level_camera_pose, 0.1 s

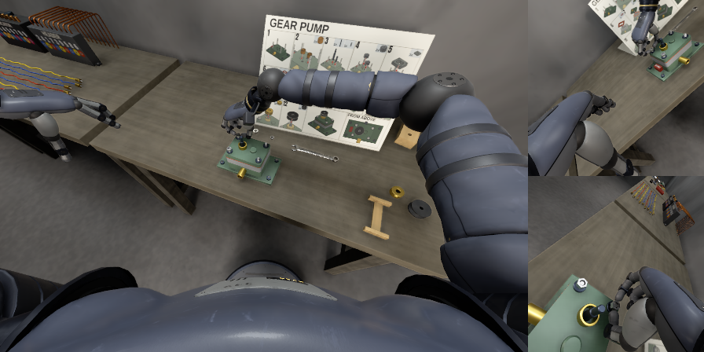R -84 456 437, -1 100 -1, -93 0 36, 9, tips 18 30 107, 18 62 108, 7 45 62, -10 43 56, -22 42 51. L -391 312 290, 0 100 0, -52 0 -86, 96, tips 15 12 123, 21 -106 124, 4 -106 125, -13 -107 122, -28 -104 102. Base. Head 1 58. Camera 1405, 0 85 52, 100 0 0
R479614359499600499407500536009t500500500i500500500m500500500r500500500l500500500 L402578323500600500448500414096t500500500i500500500m500500500r500500500l500500500 B500500500 E500500

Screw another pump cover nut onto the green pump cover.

R479611359499600499407500537012t500498500i499505500m500498507r500497504l500497504
